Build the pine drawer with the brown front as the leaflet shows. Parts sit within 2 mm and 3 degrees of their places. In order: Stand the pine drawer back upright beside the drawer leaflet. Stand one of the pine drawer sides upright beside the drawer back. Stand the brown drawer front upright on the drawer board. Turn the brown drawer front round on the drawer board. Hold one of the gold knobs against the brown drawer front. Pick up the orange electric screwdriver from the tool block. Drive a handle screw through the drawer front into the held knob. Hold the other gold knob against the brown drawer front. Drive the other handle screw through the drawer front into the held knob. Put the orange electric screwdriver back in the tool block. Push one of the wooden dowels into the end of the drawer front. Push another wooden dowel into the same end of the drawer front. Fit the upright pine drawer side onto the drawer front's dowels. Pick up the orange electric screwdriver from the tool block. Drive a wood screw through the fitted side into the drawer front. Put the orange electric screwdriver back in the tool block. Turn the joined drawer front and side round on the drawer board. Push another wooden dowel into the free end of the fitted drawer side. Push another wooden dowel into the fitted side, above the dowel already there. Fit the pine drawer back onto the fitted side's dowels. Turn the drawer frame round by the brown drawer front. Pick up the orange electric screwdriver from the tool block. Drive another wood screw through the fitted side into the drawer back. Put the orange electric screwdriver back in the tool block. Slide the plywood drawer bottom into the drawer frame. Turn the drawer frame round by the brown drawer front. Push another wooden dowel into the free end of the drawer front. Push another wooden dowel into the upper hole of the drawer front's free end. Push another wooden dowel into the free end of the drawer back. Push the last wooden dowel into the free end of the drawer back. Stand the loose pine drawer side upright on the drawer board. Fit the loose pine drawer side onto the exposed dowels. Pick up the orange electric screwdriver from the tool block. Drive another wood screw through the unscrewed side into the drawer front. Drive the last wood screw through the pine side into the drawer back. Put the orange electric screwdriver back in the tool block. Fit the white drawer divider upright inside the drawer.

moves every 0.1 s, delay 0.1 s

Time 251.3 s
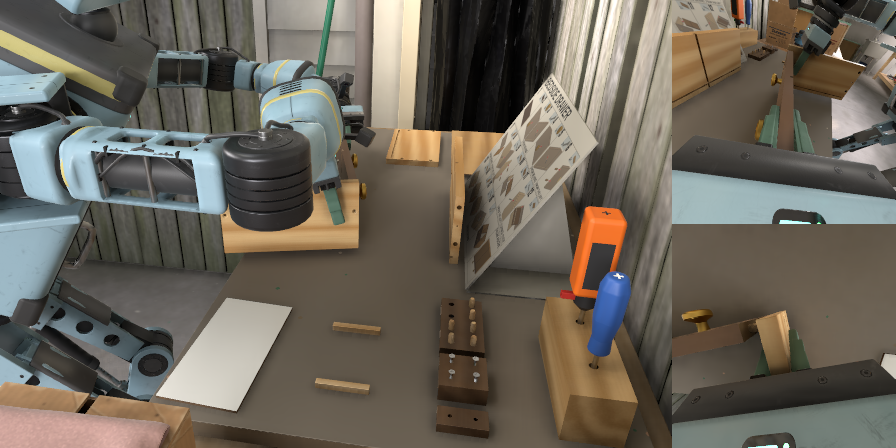C527 R502618474524597502506500400015e482564397 L504607538506526404400500493015e427581612

R500505500
R500502500
hold
R500501500
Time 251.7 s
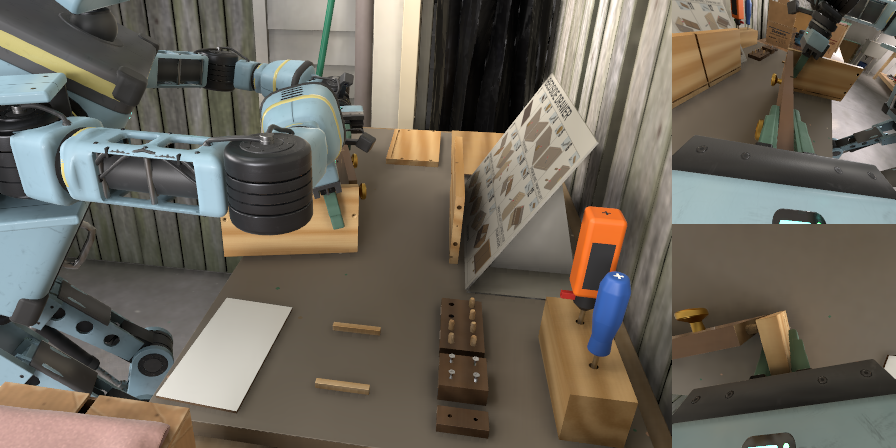C527 R501620475523597502507501400015e482565397 L504607538506526404400500493015e427581612

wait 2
R500501502
R500501503
R500500504
R499500504
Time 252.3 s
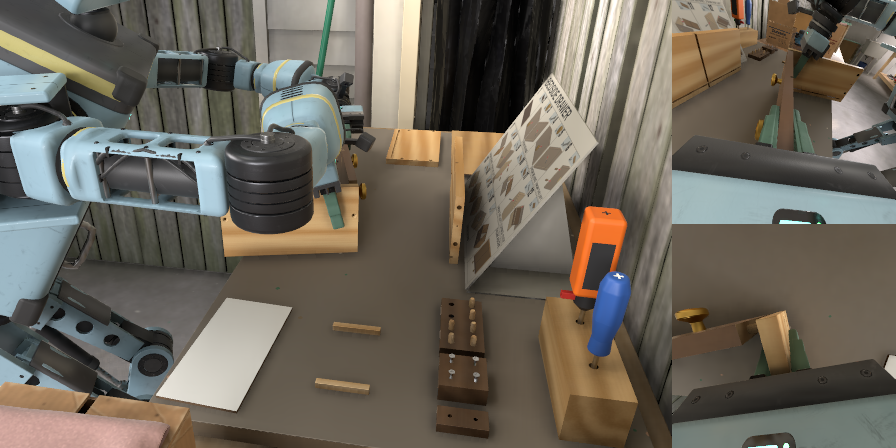C527 R501620475523597501506500400015e482565398 L504607538506526404400500493015e427581612

R499500504
R499501504
R500500503
R500500503
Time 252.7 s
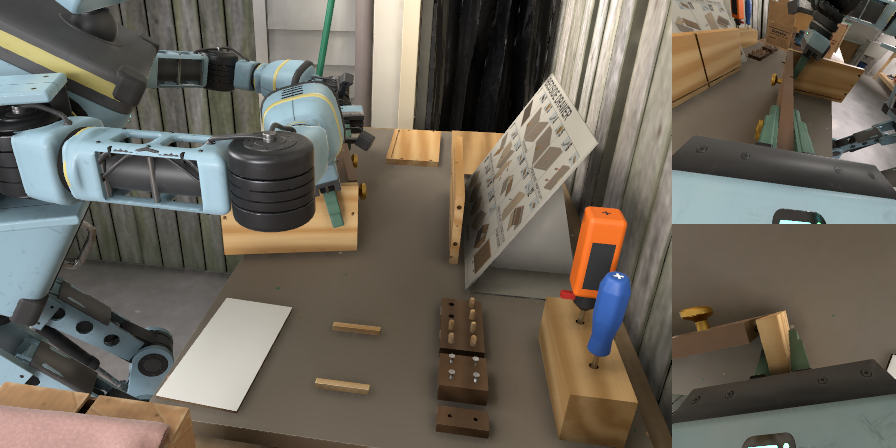C527 R501620477523597502506500400015e482565399 L504607538506526404400500493015e427581612

hold
hold
hold
R499500504501499501500 L500500498
R499500507 L500500496
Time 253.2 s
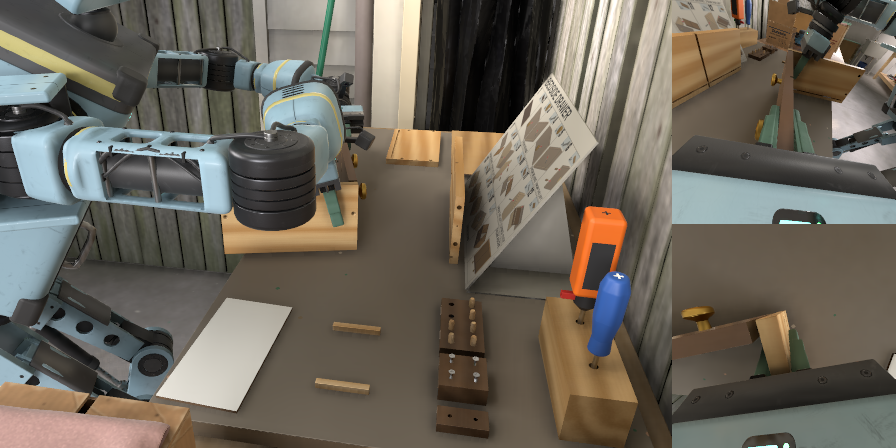C527 R501620477523597501506500400015e483565400 L504607538506526404400500493015e427581612

R498499510502498501500 L500500494500501500500
R498499511503497501500 L500500491
R497499512 L499500487499501500500
R497498515504497501500 L498500484
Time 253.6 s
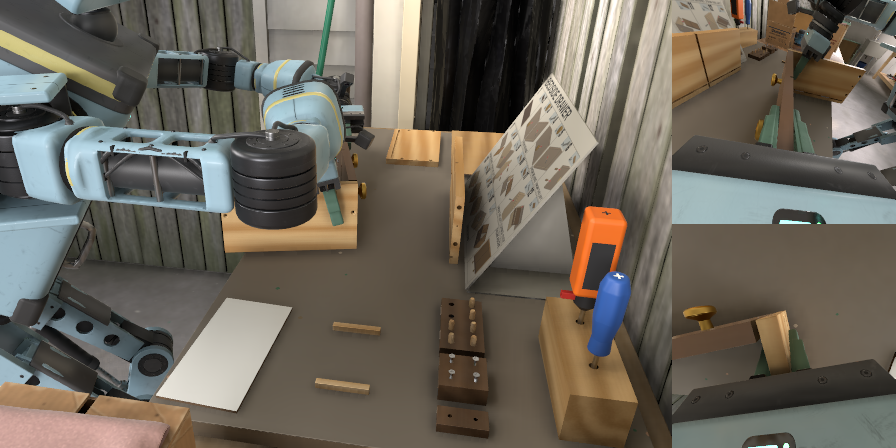C527 R501620478523597501506500400015e483565401 L504606539506526404400500494015e428581612

R496498517505496501500 L498500481499502500500e505497496
R496498518 L498500478e506498495
hold
L497501477
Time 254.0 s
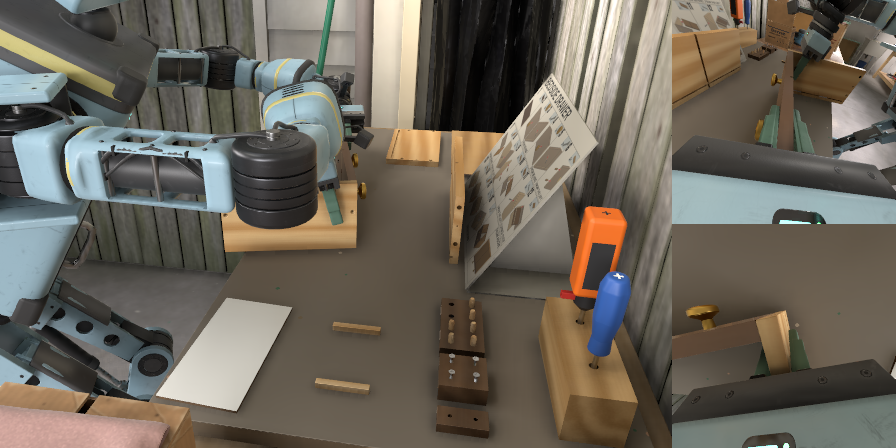C527 R501620479523597502505500400015e483566402 L504606538506527404400501494015e428580612

hold
hold
R499499508502497500525 L498502488500500500525
R500497500500498500500 L499499498500499500500
R501483496499499501500 L500485503
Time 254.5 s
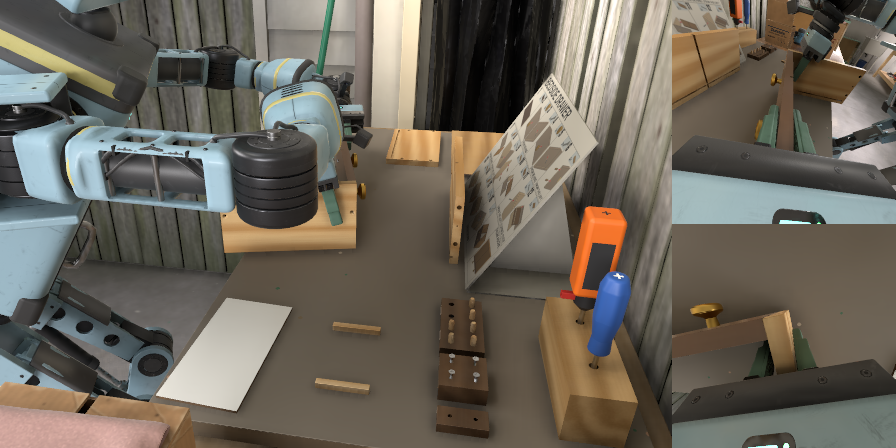C527 R501620480524597502507501400032e483566402 L504606538506527404400501494024e428580612

R501467496500500501500e498479496 L501466506
R500457498501501500500 L500453503
R501456497501503500500 L499453502
R505461492503512500500 L499471501
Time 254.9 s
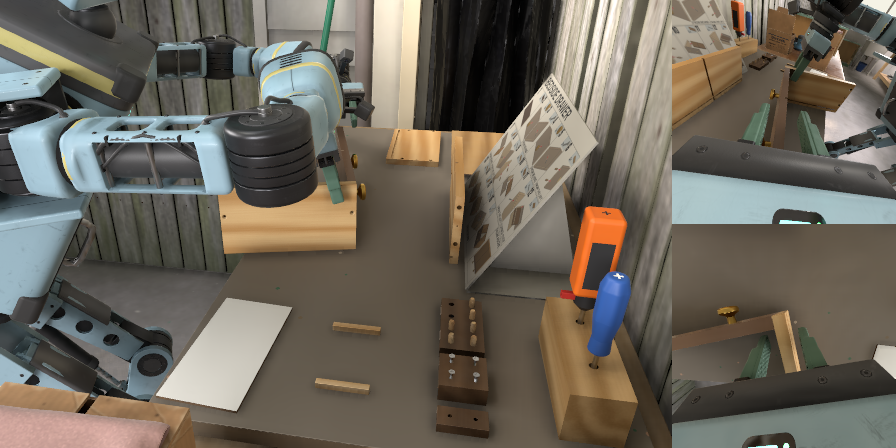C527 R501606478523597502506501400040e482558401 L504591539507527404400501493040e427574613

R510464486505522499500
R513469482506528498500 L501499500
R514472481507529498500 L500499500500500500500
R514475481508529498500e493487488
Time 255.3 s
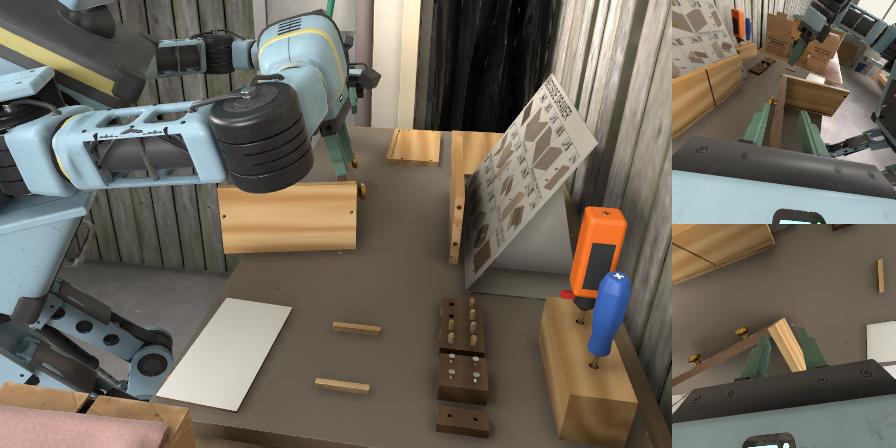C527 R505591472526597501473508404040e481552398 L504587539507527404400501493040e427571614

R515476479508529498500 L500500500
R517479476507529498500
R518483474507528498500
R520488472508528498500
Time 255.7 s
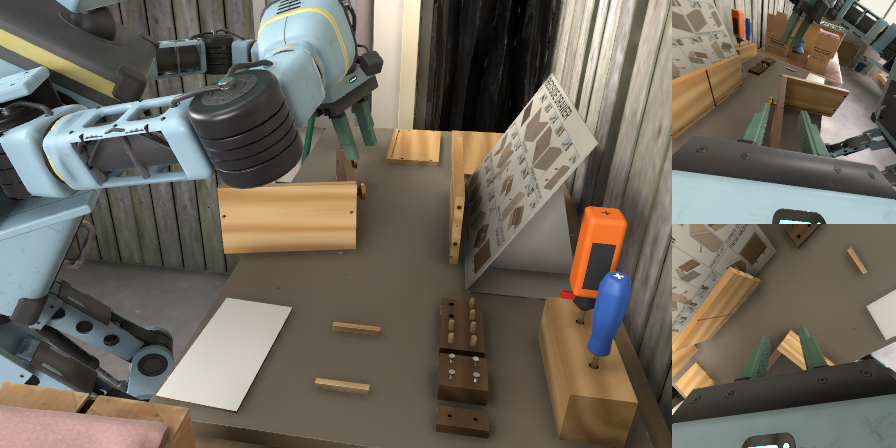C527 R512581463529596500436519426040e478548392 L504586539507527404400501493040e427572614

R521491470508528497500
R523495468508528497500
R525497466509528497500e490502481
R526499464509528497500
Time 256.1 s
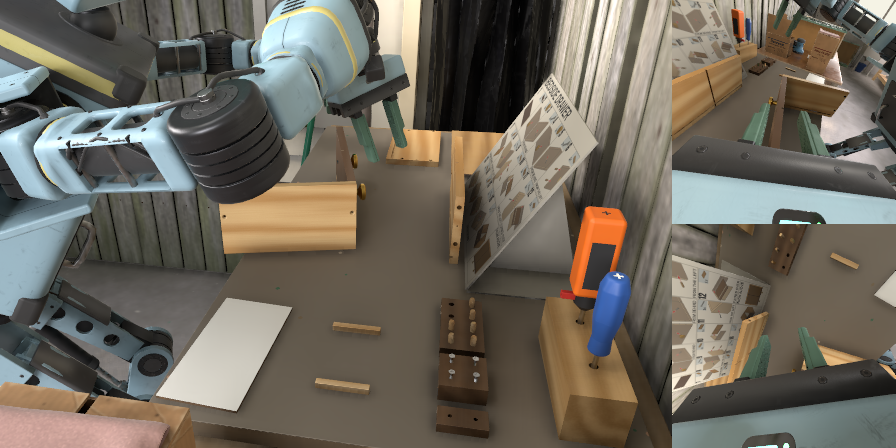C527 R521578449532595499413529461040e474549385 L504586539507527404400501493040e427572614

R526499464509528497500
R525499464510528497500
R525499464510528497500
R525499464510528497500
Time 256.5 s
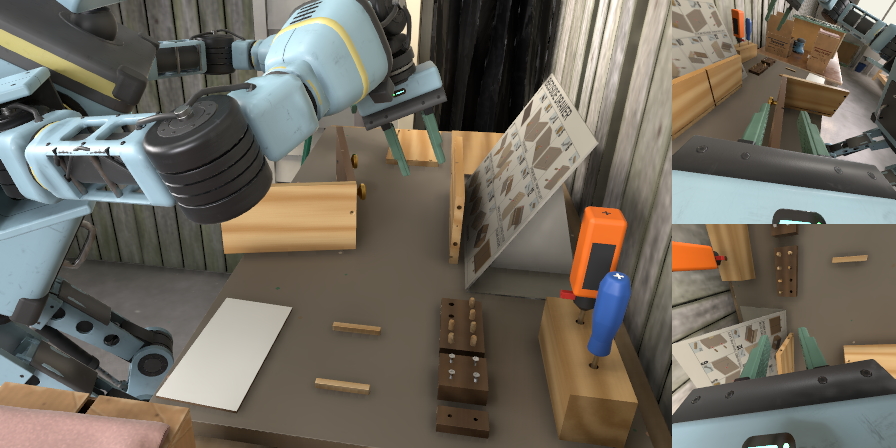C527 R532577433535594498407535505040e470551377 L504586539507527404400501493040e427572614

R526498464510528497500
R526497464510528496500e495501493
R525497465510527496500e495498494
R523496467511527496500
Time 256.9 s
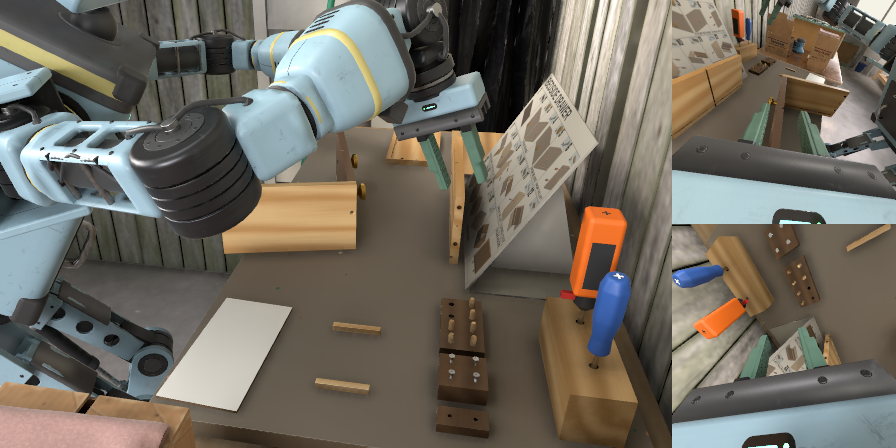C527 R543577418538592496420535548040e468552374 L504587539507527404400501493040e427572614

R522495469511527496500 L500500500
R521495472511527496500
R519493474512527496500
R517492477512527496500
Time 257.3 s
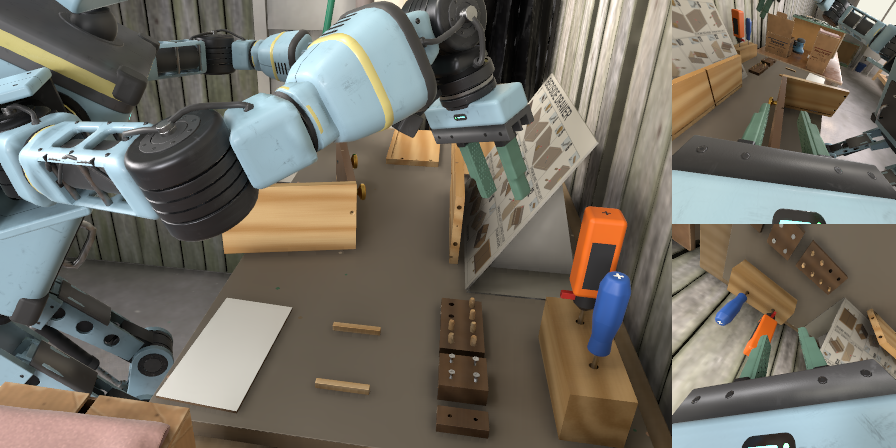C527 R553575405542591495448528581040e467553373 L504586539507527404400501493040e427572614

R515491479512527496500
R514491481512527496500
R514490481512527496500
R513490481512526496500e502493505
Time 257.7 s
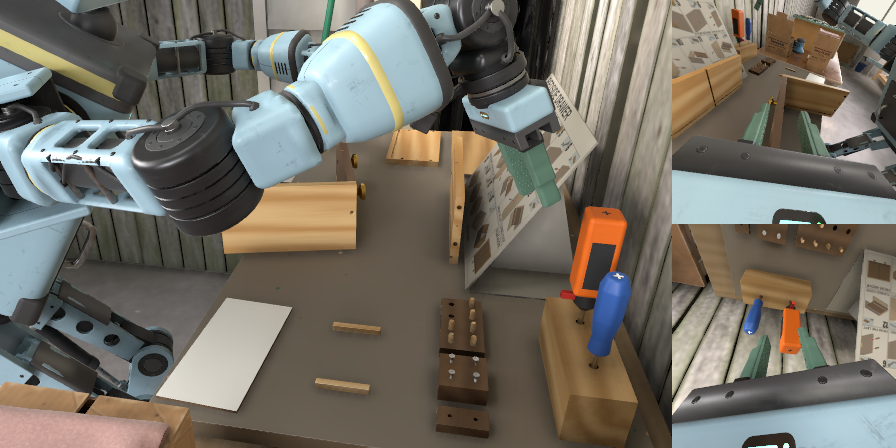C527 R559571396544589494486513598040e468552374 L504587539507527404400501493040e427572614

R512490483511524496500
R507494489507516497500
hold
R500500500
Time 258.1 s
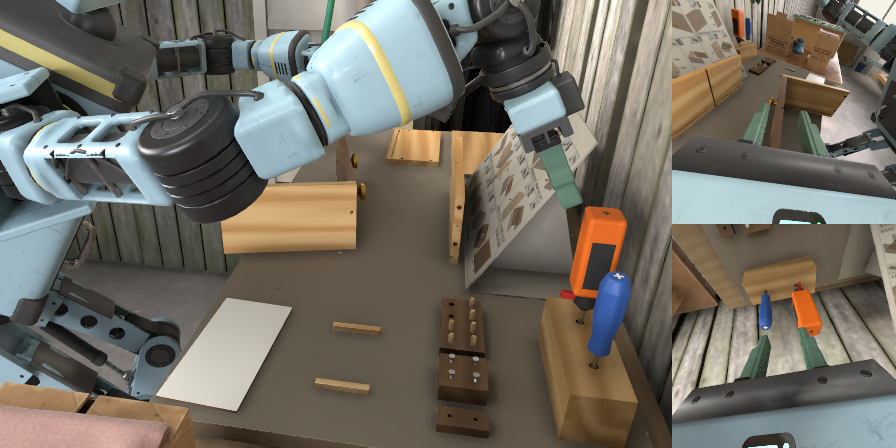C527 R563568390546588492516500599040e470550377 L504586539507527404400501493040e427572614

hold
hold
B505504497
B513512493
B522520488
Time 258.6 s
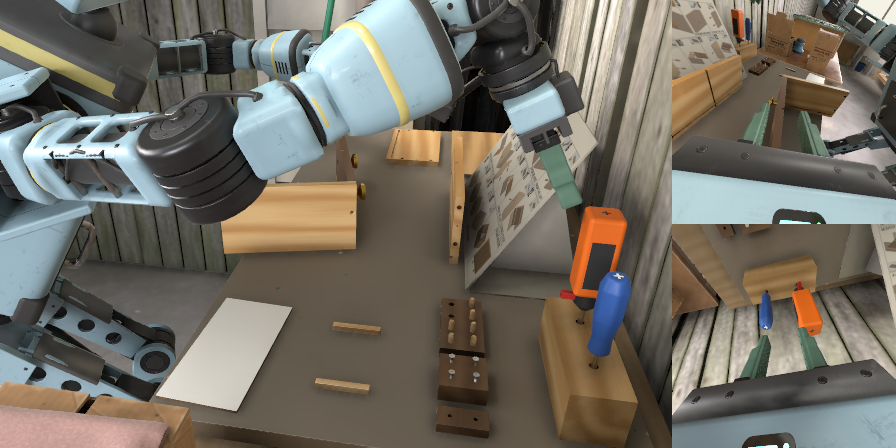C527 R563567389547588492516500599040e470550377 L505586539506527404400501494040e428572615

B530526485
B534530483
B535531482
B533529483
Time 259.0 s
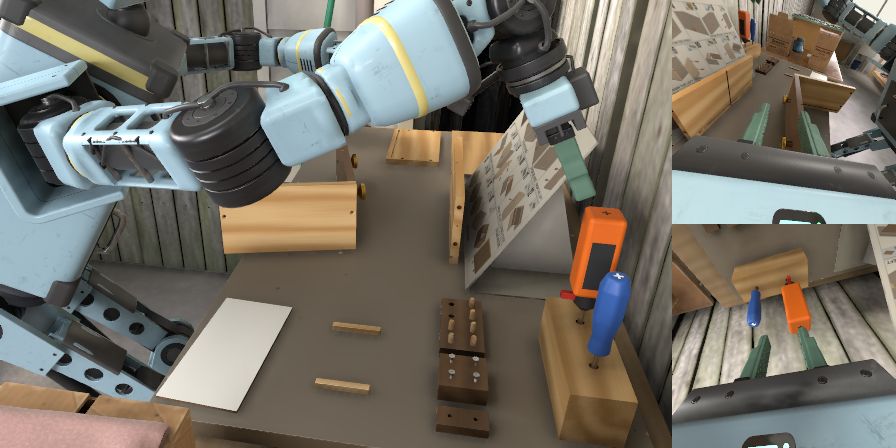C527 R570568395546588490520501598040e475550385 L518587547502527404400501498040e442572624

B528524485
B520517489
B510509494
hold
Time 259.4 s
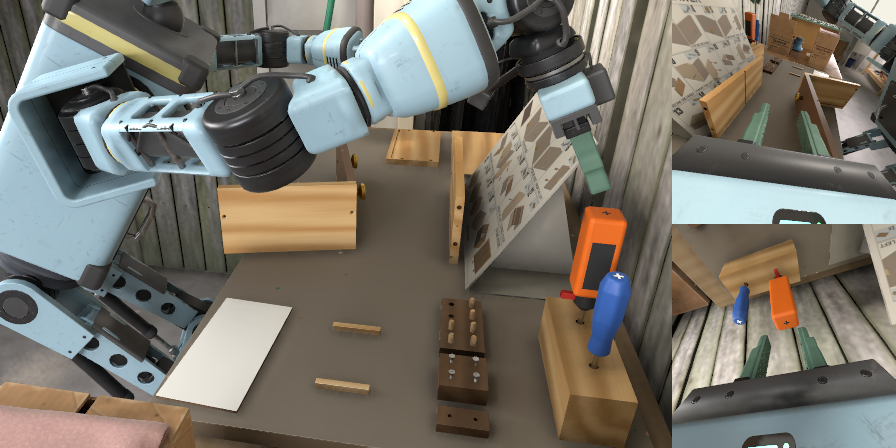C527 R575568399545588488524501597040e480550393 L530587553498527404400500503040e459572634

hold
hold
hold
hold
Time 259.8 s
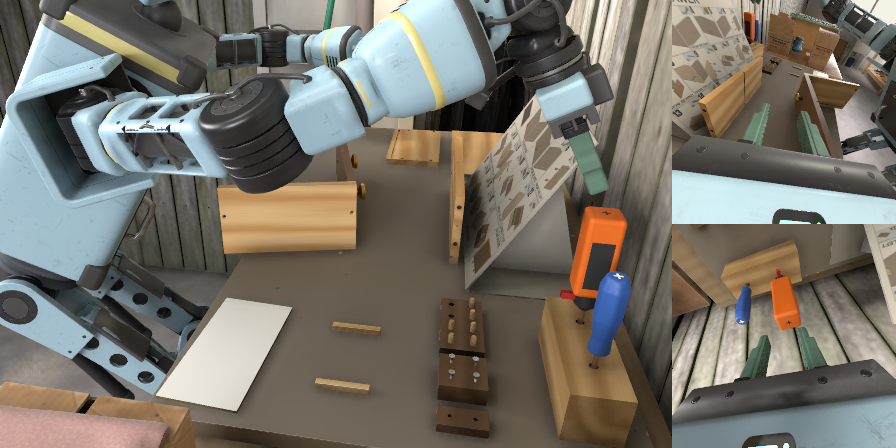C527 R574568398546588488524501597040e480550394 L529586553498527404400501503040e459572634

hold
hold
R500512500500500499528
R501522500500499498500
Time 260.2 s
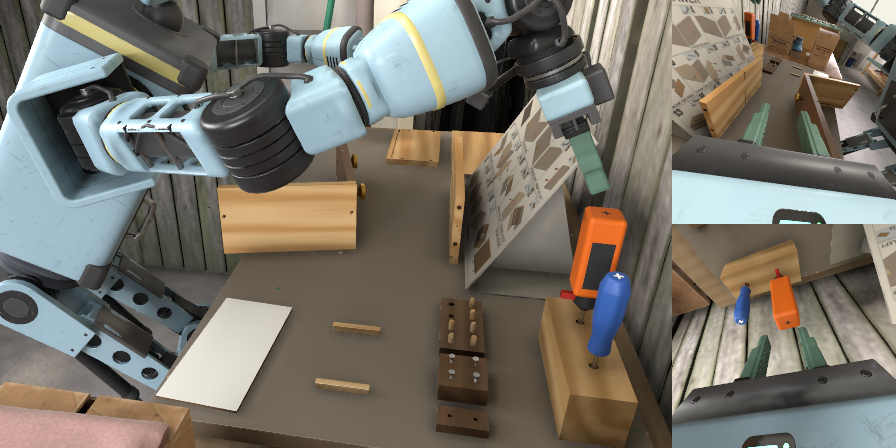C527 R574568399546588488524501597040e480550394 L529586553498527404400501503040e459572634

R500518500
R500506500
hold
hold
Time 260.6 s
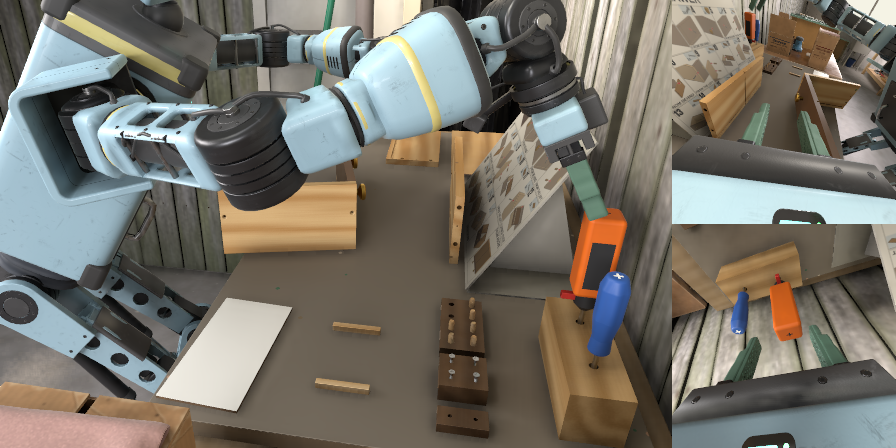C527 R575574398547587488524500597068e479554391 L530586553498527404400501502040e459572634

hold
hold
R503514502498500501500
R507528504497500501500
R512535502497500501500
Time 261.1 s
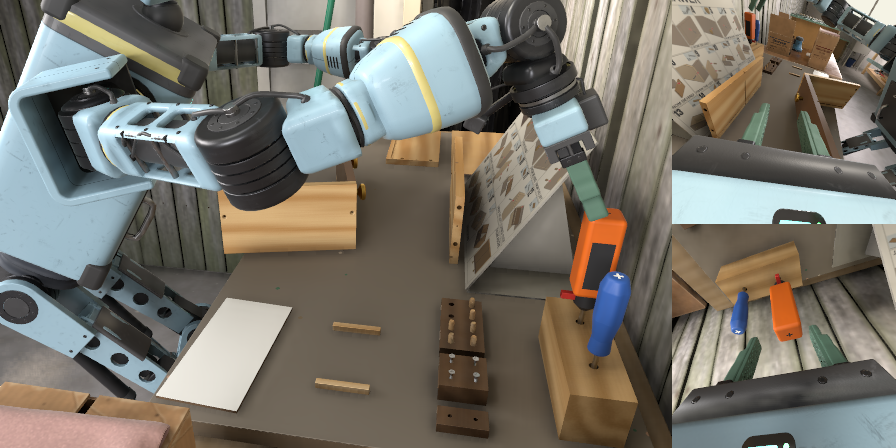C527 R575576399547587487524501597068e479554391 L529586553498527404400501503040e459572634

R514531498
R512524496
R508516497
R506513498
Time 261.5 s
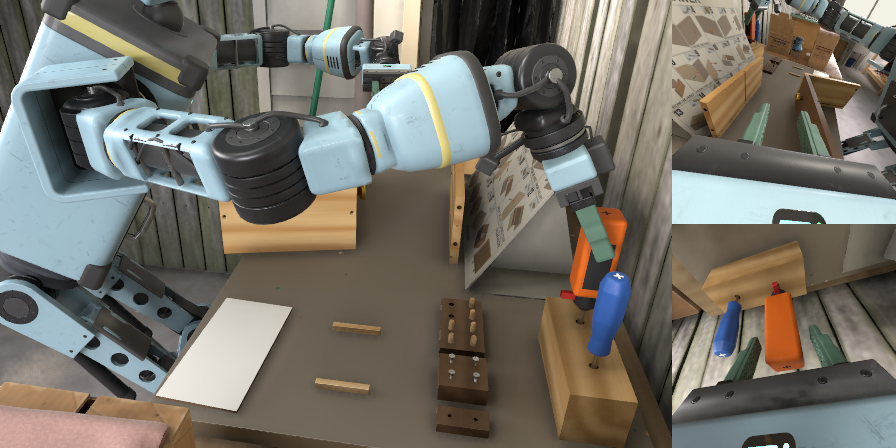C527 R580589399546588485524504597068e482560394 L530587553498527404400501502040e459572634

R506512498
R504507499
hold
R500500500
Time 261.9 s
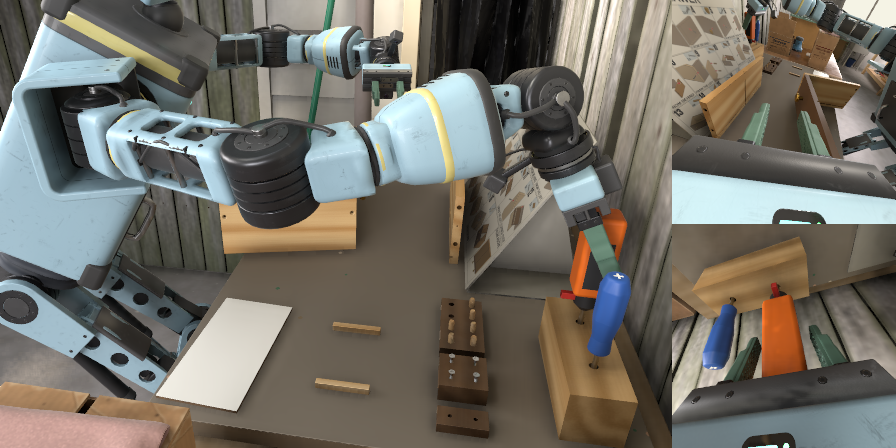C527 R582594398546587485524504597068e483561395 L530587553498527404400501503040e459572634

hold
R500500500500500500460
R500500500500500500460
R500500500500500500460
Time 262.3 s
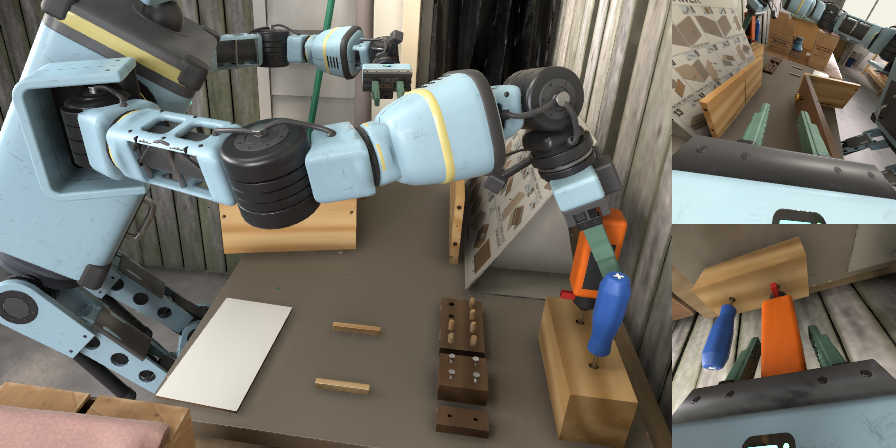C527 R583593398546587485524504597058e483561395 L530587553498527404400501503040e459572634

R500500500500500500460
R500500499500500500490
R500500500499500500490
R500498500499500500490
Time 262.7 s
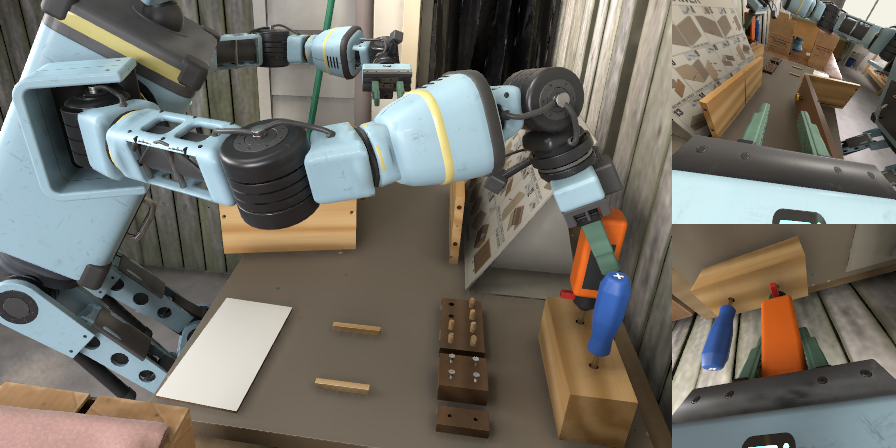C527 R583593398547587486524503597042e483562395 L530587553498527404400501503040e459572634

R500485500e501488502
R500470499e504482506
R499460500
R499462500499500500500
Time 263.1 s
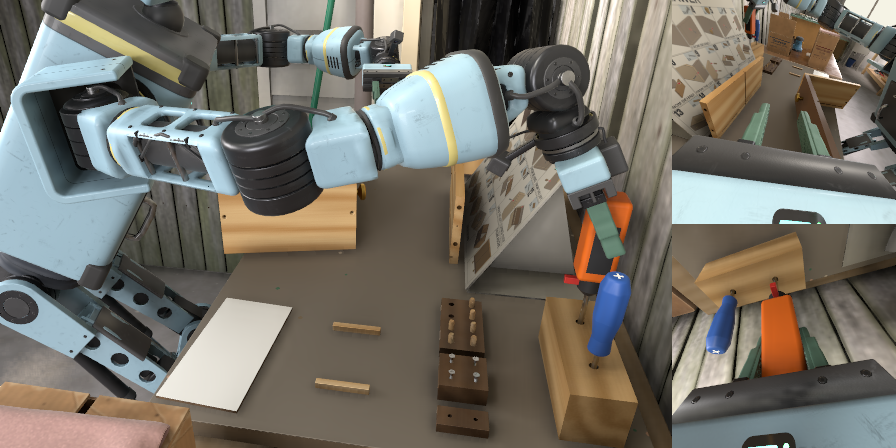C527 R583586398546587486524503597042e483558396 L530586553498527404400501503040e459572634

R499462499
R499465499
R499478501
R500492501
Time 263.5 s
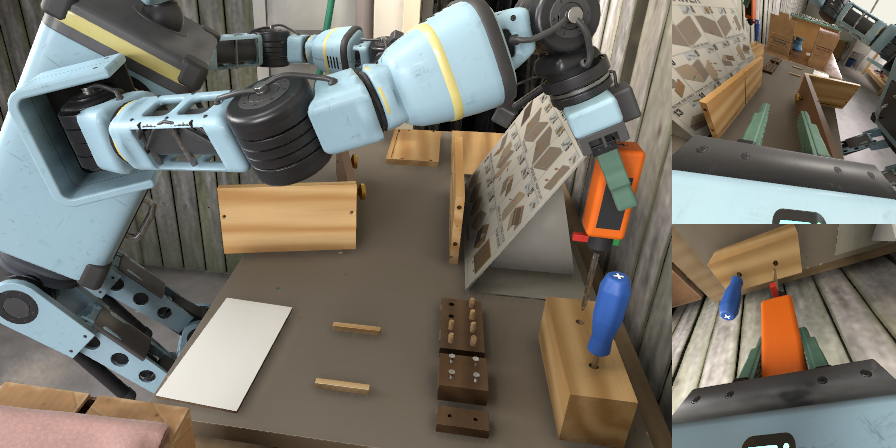C527 R583571398546587486523503597042e485551400 L530587553498527404400501503040e459572634

hold
R500499500
R496499499 L498500501502500500460
R481502494 L488504506509499500500
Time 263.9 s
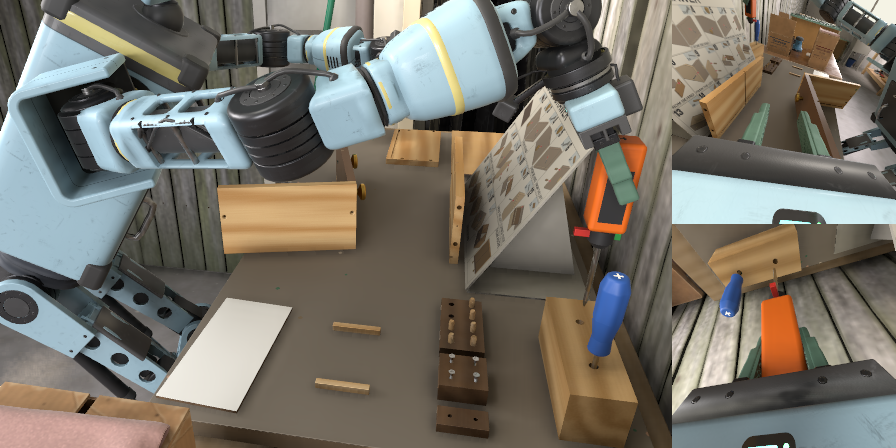C527 R583571398546587485523504597042e486550401 L530587553498527404400500503040e459572634

R463505488501499499500 L477508512518498501500
R452507483e460512453 L468507517521497501500
R450507483502498500500e457510458 L464505519521497500500
R451508485e457512464 L463509521520498501500
